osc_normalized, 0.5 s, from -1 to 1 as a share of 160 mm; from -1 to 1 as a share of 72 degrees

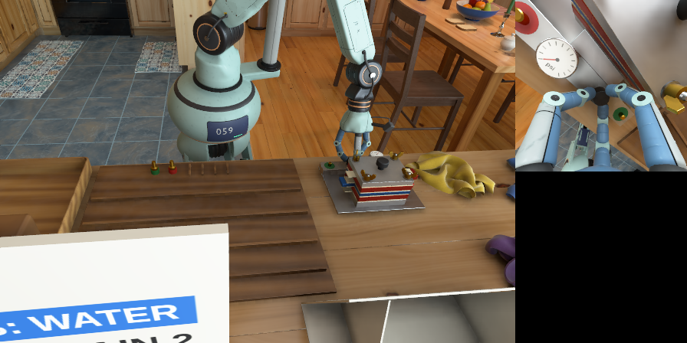R 373 280 53, 24 -6 -97, 7 -99 8, 20, tips 0 -18 145, 17 6 147, -13 11 145. Base. Camera 1040 -329 681, -70 32 -63, 38 92 5

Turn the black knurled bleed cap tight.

[0.000, 0.000, 0.000, 0.000, 0.000, 0.000, 0.36, 0.000, -0.107, 0.017, 0.091, 0.059, 0.011, -0.097, 0.051, 0.020, 0.000, 0.000, 0.000]
